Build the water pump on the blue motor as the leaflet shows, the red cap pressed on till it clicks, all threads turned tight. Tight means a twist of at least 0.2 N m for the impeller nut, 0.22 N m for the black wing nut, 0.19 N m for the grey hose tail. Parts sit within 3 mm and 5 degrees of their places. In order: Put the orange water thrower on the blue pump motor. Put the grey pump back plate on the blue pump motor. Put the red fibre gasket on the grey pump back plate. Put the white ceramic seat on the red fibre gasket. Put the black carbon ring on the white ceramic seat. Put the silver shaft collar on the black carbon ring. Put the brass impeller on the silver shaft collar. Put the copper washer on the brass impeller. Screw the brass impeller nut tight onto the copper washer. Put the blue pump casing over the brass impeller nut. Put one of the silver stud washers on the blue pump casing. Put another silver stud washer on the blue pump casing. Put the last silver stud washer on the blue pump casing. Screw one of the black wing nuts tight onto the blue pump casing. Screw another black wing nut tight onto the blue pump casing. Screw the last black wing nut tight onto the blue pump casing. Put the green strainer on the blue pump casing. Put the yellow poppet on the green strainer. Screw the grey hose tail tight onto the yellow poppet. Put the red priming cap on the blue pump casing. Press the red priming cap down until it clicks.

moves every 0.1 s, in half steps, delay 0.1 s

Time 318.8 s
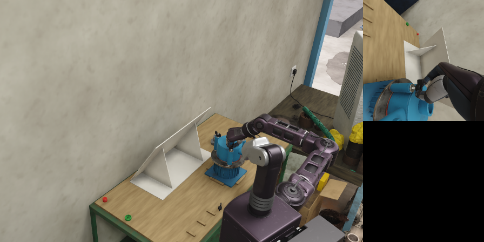C534 R566756590497590543400499496004t513526604i513548606m506538553r491536547l482535543e640717530

R500508498
hold
R498500498
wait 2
R498500498498500500500t501506498i501494498
R498500498494500499500t501500500i500499500
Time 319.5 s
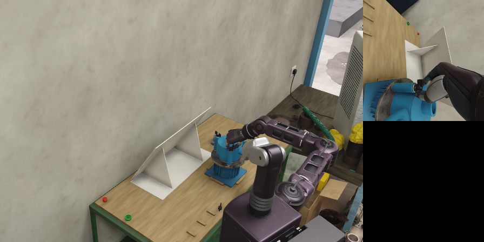C534 R566758590497590543400498496004t513526604i513549606m506538553r491536547l482535543e640718530

R500500500484500499500t500498500i500502500
R500498502476500498500t500496500i499504500
R500496502470500498500t500490500i499512499m500500502r500500501l500500501
R500494502470500498500t500492500i500514499m500499505r500497503l500499504
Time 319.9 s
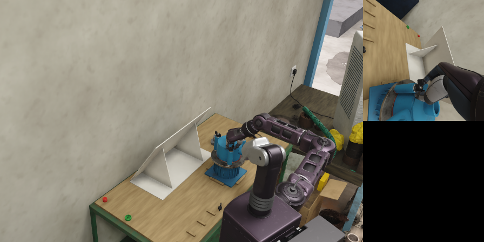C534 R567758590498595532400499497010t513523604i513552606m506538553r491536547l482535543e638717532

R502492500470500498500t500496500i500508499m500499504r500498505
R502492500470500496500i500502500m499499506r500499503l500499502
R504492501470500496500r500500502l501498503
R502494500472500499500i500499500m500500504r500500502l501499503e466492520
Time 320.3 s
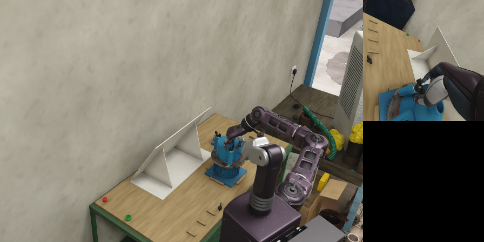C534 R567757590500599511400500497020t513517604i512563605m505536559r492534551l481533546e632716536

R500496500482500499500
R500496498r500500502
Rr500500502l500500501
hold
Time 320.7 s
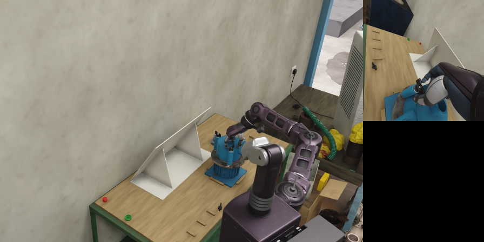C534 R568757590500600500400500497020t513517604i513562605m505537562r492533554l482533549e627715539

hold
R502498511r500500501
R506496522
R516496523
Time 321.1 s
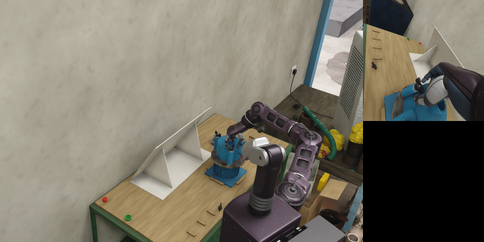C534 R568756591500600500400500497020t513517604i513562605m506537562r492533555l482532550e627715539

R526498515
R530500502
R530500489500500500500
R524498478
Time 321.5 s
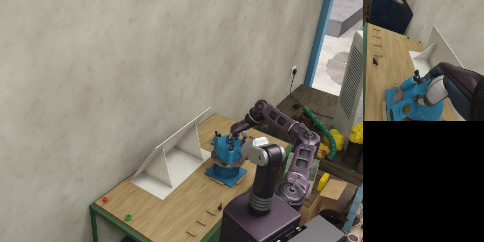C534 R573756594500600500400500497020t513517604i513562605m506537562r492533555l482532550e626715539

R518498469
R507498465i501497500
R495498462i501496500
R480498466i502496500
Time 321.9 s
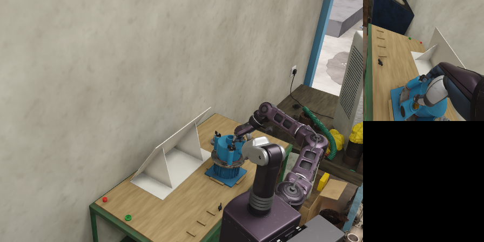C534 R576756590500600500400500497020t513517604i512563605m506537562r492533555l482532550e632716536

R468500474
R463500491
R462500505i500504501
R470500519i500505501e470492517
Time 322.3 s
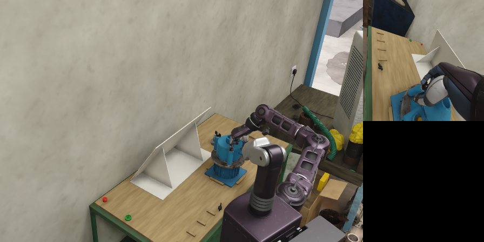C534 R571756586500600500400500497017t513517604i514556605m506537562r492533555l482532550e633716536

R479500525i499506501e468492518
R494500531i499506501e471492515
R504500531i499506501
R518500526i499505500
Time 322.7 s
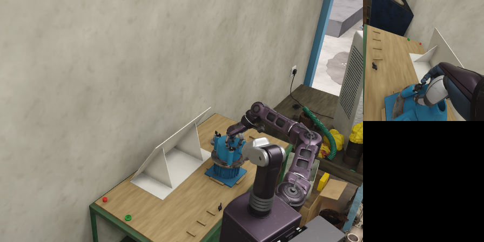C534 R568756591500600500400500496019t513517604i514562606m506537562r492533555l482532550e627715539

R527500517
R532500504i499499499
R532500492
R526498479i499494500
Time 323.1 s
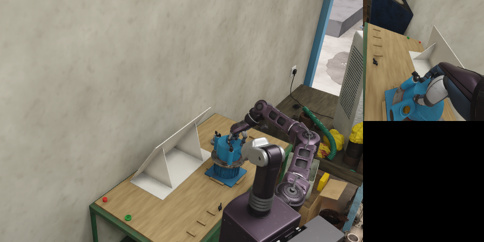C534 R573757594500600500400500496023t513517604i512568606m506537562r492533555l482532550e626715539

R518498469i500493500
R505498462i501492500
R493498460i502492499
R478498463i502493499
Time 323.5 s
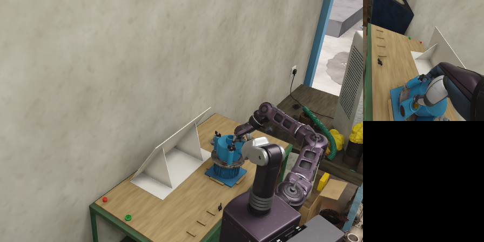C534 R576757590500600500400500497020t513517604i511563606m506537562r492533555l482532550e632715536

R470498474i501498500
R463500491
R465502504i500504501
R470502517i500507501
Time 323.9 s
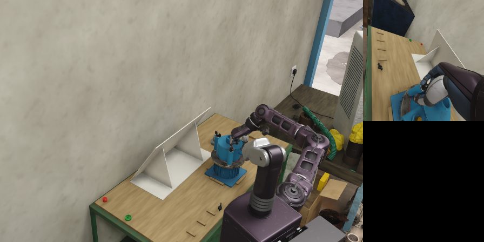C534 R571756586500600500400500497016t513517604i513554604m506537562r492533555l482532550e633715536

R479502525i499508501
R492500531i499509501
R504500533i499507501
R517498528i499506500
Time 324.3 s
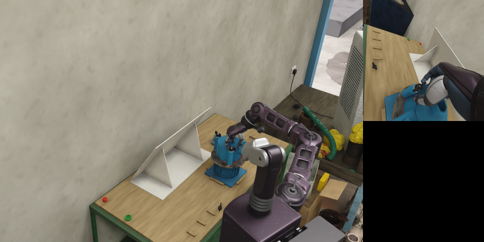C534 R568757591500600500400500496019t513517604i513562605m506537562r492533555l482532550e627715539

R527500517i499502500
R532500502i499499500
R532500490i499496500
R526498479i500494500
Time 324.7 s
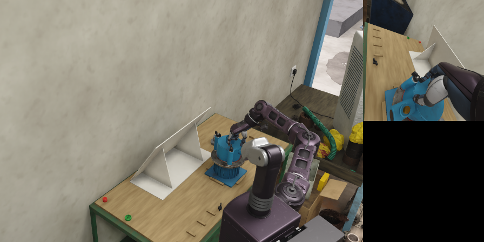C534 R573757594500600500400500496023t513517604i512569606m506537562r492533555l482532550e626716539

R518498469i501492500
R505498462i501492499
R493498460i502493499
R480498466i502494499e512494492
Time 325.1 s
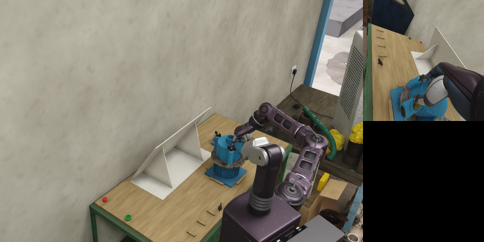C534 R576757590500600500400500497020t513517604i512562605m506537562r492533555l482532550e632716536

R470500476i501498500
R463500491i501501501
R463502503i500504501
R470500517i500506501
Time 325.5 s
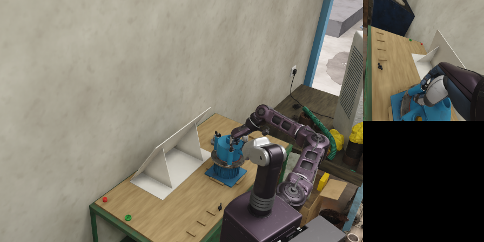C534 R571757586500600500400500497016t513517605i514554604m506537562r492533555l482532550e633715536

R479500525i499508501
R492500531i499509501
R504500531i498508501
R518500526
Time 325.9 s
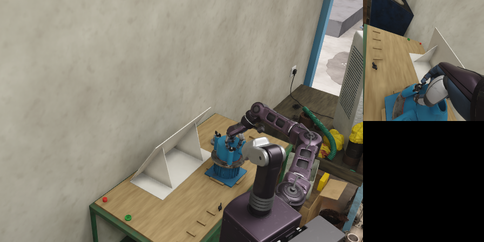C534 R568757591500600500400500496019t513517604i514562605m506537562r492533555l482532550e627715539

R527500517
R532500504i499499500
R532500492i499497500
R526498479i500495500
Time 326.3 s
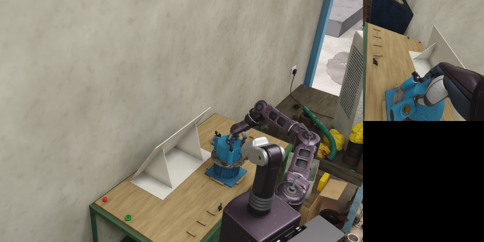C534 R573757594500600500400500496023t513517604i512568606m506537562r492533555l482532550e626715539

R518498469i501493500
R505498462i502492499
R491498460i502492499
R478498465i502494499
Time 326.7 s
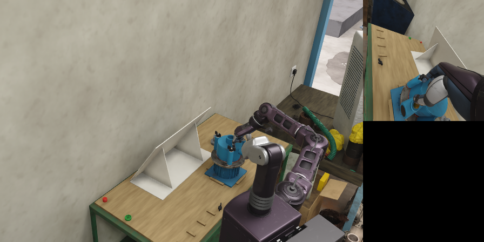C534 R576757590500600500400500497020t513517604i512562605m506537562r492533555l482532550e632716536

R468498476i501498500
R463500491i501501500
R465502504i500504501
R472502517i500506501
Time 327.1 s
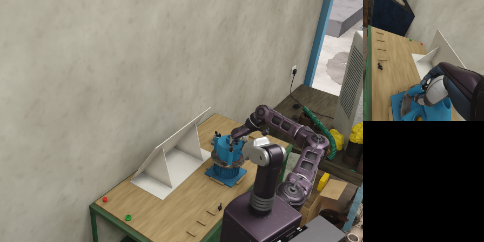C534 R571757586500600500400500497016t513517605i514554604m506537562r492533555l482532550e633716536

R479500527i499508502e469490514
R492500531i499509501
R504498533i499507501
R518500526i499505500
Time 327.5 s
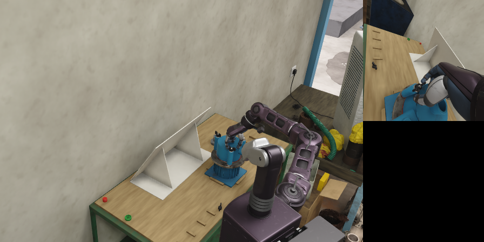C534 R568757591500600500400500496020t513517604i514562605m506537562r492533555l482532550e627715539

R527500517i499502500
R532500504i499499500
R532500492i499497500
R526500479i499495500
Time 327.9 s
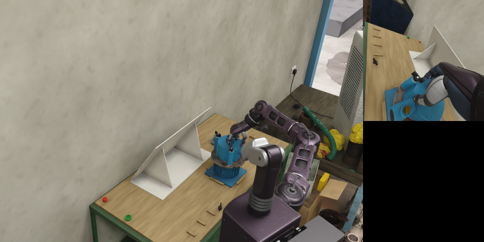C534 R573757594500600500400500496023t513517604i512568606m506537562r492533555l482532550e626715539

R518498469i500493499
R505498462i501491499
R495496460i502491499
R493488464i502492500
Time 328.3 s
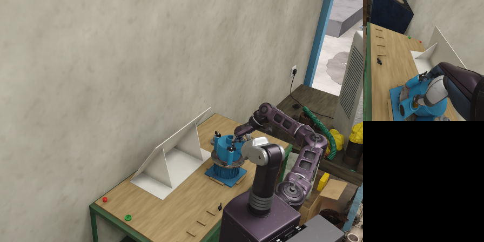C534 R576757591500600501400500498021t513517604i511564605m506537562r492533555l482532550e632716536

R488478475t500502500i501495500
R460478495t500505499i501498500
R431484509t500502500i500504501
R442494514i500505501
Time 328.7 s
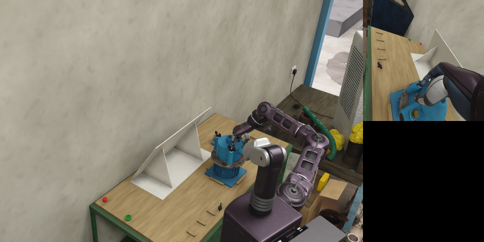C534 R572754588500600500400500497014t513520604i513556605m506537562r492533555l482532550e632715536

R474500507
hold
hold
hold
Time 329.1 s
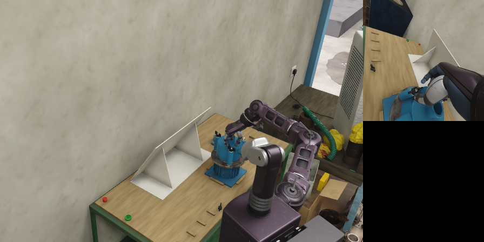C534 R567754590500600500400500497016t513519604i513560605m506537562r492533555l482532550e626714539

hold
hold
R498498500
R498498498
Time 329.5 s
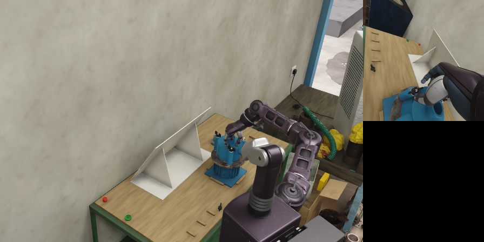C534 R566754590500600500400500496016t513519604i513560605m506537562r492533555l482532550e627714539

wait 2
R498498498
hold
R498500498500502500500t500501500i500499500
R500502498500504500500
R500508498500506500500
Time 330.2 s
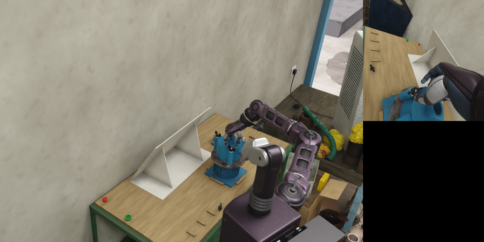C534 R566754590500600500400500497016t513520604i513559605m506537562r492533555l482532550e626714539

R500516498500506500500
R498522498500506500500t500505500i500495500
R498520498
R498514498t500505500i500495500
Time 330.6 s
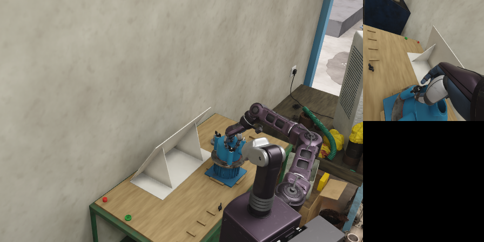C534 R566757590500600500400500501011t513522604i513556605m506537562r492533555l482532550e627715539

Rt500504500i500495500
R499502496t500499500i500495500
Rt500499500i500494500
Rt501507498i501495498
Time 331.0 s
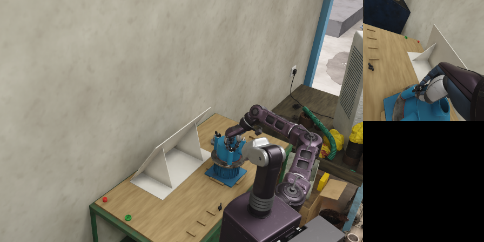C534 R566759590500600500400500501007t513524605i513551606m506537562r492533555l482532550e628716539

Rt501515496i502488495m500500498r500500498l500501498
R500498498t501517495i502487494m500500497l501500498
Ri502487495r500500497l501501498
Rt501514495m500500497l501501498
Rt501511496i502489496r500500498
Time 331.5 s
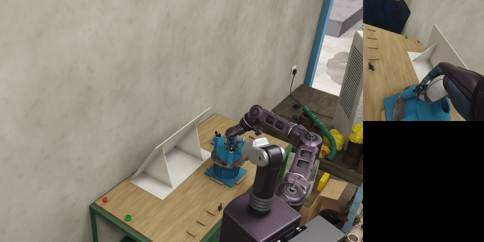C534 R567759590500600500400500501004t512526604i513550605m506537559r492533553l482533547e628716538

Rm500500497r500500498l500500498
Rr500500498l500500498
R500496498m500500497r500500498
hold
Rm500500498r500501498l500501498
hold
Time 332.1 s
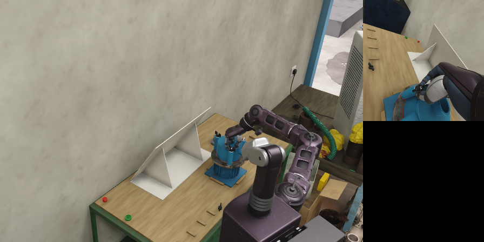C534 R567759590500600500400500501004t512526604i513550605m506537554r492534549l482534544e628716538

Rt502512497m500501498
R498496498500504500500
R498496498500526500500r500501499e518494489
R500496498502550500500
R501496496502564500500t501514496i501488496
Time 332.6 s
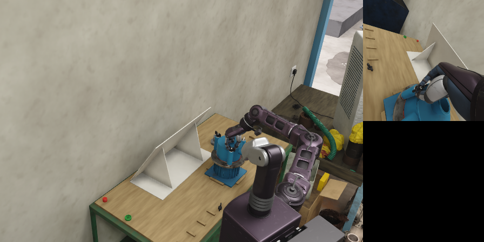C534 R566759590500600499400500508005t513526604i514550605m506538553r492535548l482535543e629716538

R502498498500568500500t503516494i502485494r499501499
R502498500500568500500t506519493i503482492
R502498500500568500500t508521492i503480491
R500498498502570500500t508521492i501479490
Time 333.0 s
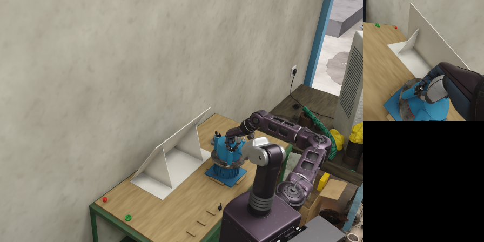C534 R567759590500600500413501550004t509528604i516550605m506538552r491536547l482535543e635715534

R499496496500568500500t508518494i498482492
R500496498500568500500t511519493i499480491e493488503
R502496500500570500500t513522491i501478490
R504496499502570500500t514525489i503477488
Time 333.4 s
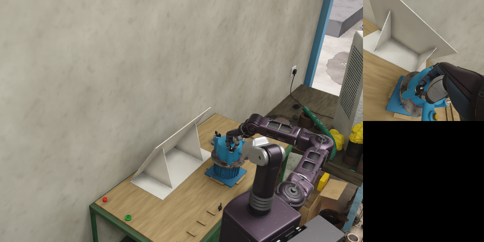C534 R566759590500600499445500583003t507528603i515549605m506538552r491536547l482535543e636714533

R504496499502568500500
R504496499500552498500t514526489i503476488
R504496499500536498500t515526488i503476488
R505496497500528498500
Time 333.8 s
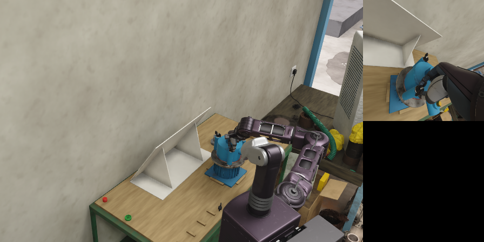C534 R566759590499600500484500599002t506528603i515549605m506538552r491536547l482535543e632713536

R501498496500500500500t517527488
R501498496500490500500
Rt518527488
hold
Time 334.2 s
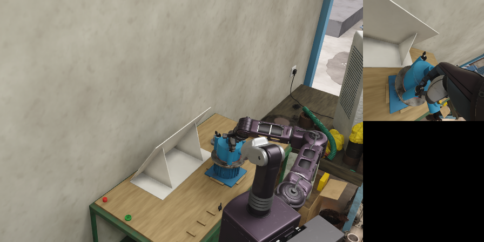C534 R566759590498600501488499599002t507528603i515549605m506538552r491536547l482535543e632713536

hold
R502496498t515525489i503477489
Rt508512497i500489496
R503494496t500499500i500501500
R503490496t500498500i500503500
R501474496t501496500i500504500
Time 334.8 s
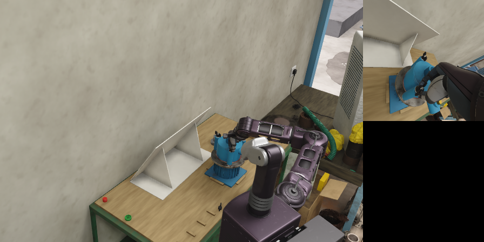C534 R566759590499600500488499599004t506527604i515550605m506538552r491536547l482535543e632713536

R500458492500498498500t502499500i499502500m500500501r500500501l500500501
R496450479500486500500t503495500i499504500m500499502
R491456464500474500500t504495501i499506500m500499505r500500503l500500502
R486476455500464500500t504496501i499505500m500499506r500499503l500500503
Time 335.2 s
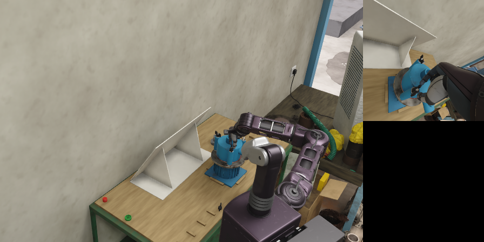C534 R567752589499600501485499599009t508524604i514554606m506538553r491536548l482535544e632712536

R485500452498462500500i499502500m500499506r500498505l501498504
R483518450498462500500t502500500i499500500m500500504r500499504l500499503
R483528450498462500500m499500503r500499504
R485536450500462500500t501500500r500500502l500500501
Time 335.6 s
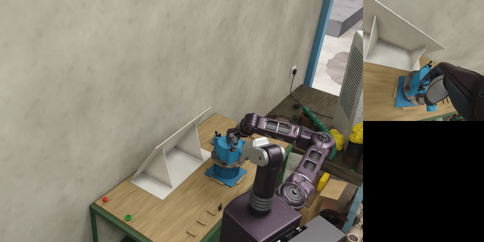C534 R564751580499600500461500592015t511520605i513558606m506536560r491534553l482533548e636713533

R487544451500462500500m500500501r500500502l501500501
R485552450498460500500
R485558450498460500500l500500501
R485564450500462500500
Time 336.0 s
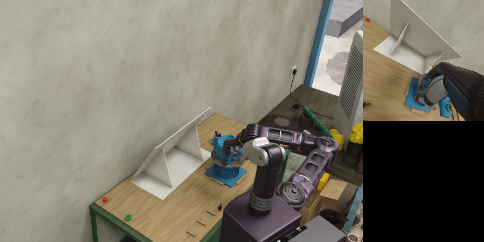C534 R561759570500600500437500578015t512520604i513559606m505536562r491534555l482534549e640716530

R485570450500462500500
R485574450500462500500
R485576450500462500500e497510504
R487576451500464500500e492510509
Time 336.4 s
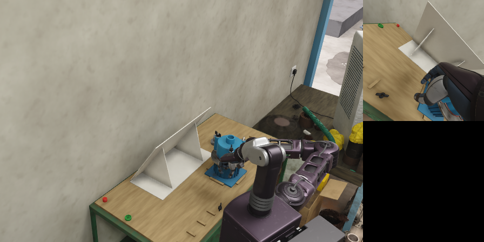C534 R558773560500600500419500558015t512520605i513558606m505536562r491534556l481533549e641719530

R486572453498464500500
R487566459498468500500
R488554465500472500500
R491540472500480500500
